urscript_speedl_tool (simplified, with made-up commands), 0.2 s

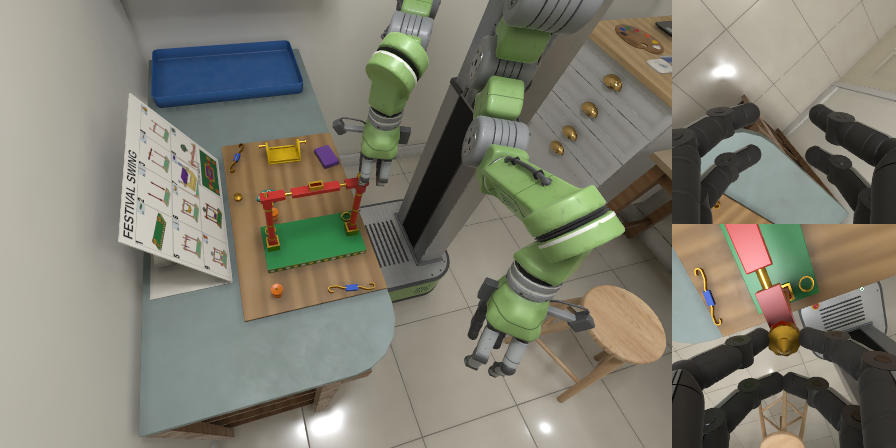R 118 551 486, 0 100 0, 6 0 100, 19, tips 19 -17 146, 18 18 146, -18 5 142, -18 -7 142. L 275 539 124, -5 94 -34, -42 -33 -85, 36, tips 18 26 147, 18 -26 146, -18 -26 146, -18 26 146. Base. Camera 813, 6 84 54, 100 -8 0

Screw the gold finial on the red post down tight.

right: speedl(in_tool([0.000, -0.017, -0.003, -0.01, 0.00, 0.96]), a=5)
right: rq_move(246)
right: set_thumb([0.000, -0.027, 0.013])
right: set_index([0.000, 0.033, 0.019])
right: set_middle([0.000, 0.032, 0.016])
right: set_ring([0.000, -0.034, 0.018])
left: speedl(in_tool([0.000, 0.000, 0.000, 0.00, 0.00, 0.00]), a=5)
left: rq_move(181)
left: set_thumb([0.000, 0.000, 0.000])
left: set_index([0.000, 0.000, 0.000])
left: set_middle([0.000, 0.000, 0.000])
left: set_ring([0.000, 0.000, 0.000])
set_base([0.000, 0.000, 0.00])
